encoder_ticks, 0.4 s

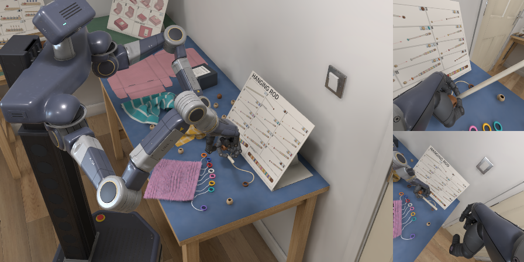R joints 45 86 -47 81 82 -95 -7, 549 -230 1122, 0 -1 -100, 79 62 -1, 20, tips 17 22 106, 17 71 108, 6 43 74, -10 41 66, -21 39 59. L joints 28 91 -126 86 25 -17 140, 579 19 847, 3 -65 -76, -99 -13 7, 0, tips 16 -35 106, 19 -54 108, 6 -45 63, -10 -43 56, -22 -42 51. Torso joints 542. Base. Camera 560 -1169 1953, -7 77 -63, 100 7 -2
2565,3031,1512,2965,2979,969,1964,20,17,22,106,17,71,108,6,43,74,-10,41,66,-21,39,59,2363,3086,614,3029,2333,1849,3645,0,16,-35,106,19,-54,108,6,-45,63,-10,-43,56,-22,-42,51,542,0,0,2048

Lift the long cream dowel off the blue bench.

2566,3029,1511,2967,2978,971,1964,21,17,22,106,17,71,108,6,43,74,-10,41,66,-21,39,59,2269,3107,600,3033,2493,1624,3563,0,18,-47,101,23,-39,96,6,-45,64,-10,-43,56,-21,-41,51,543,0,0,2048
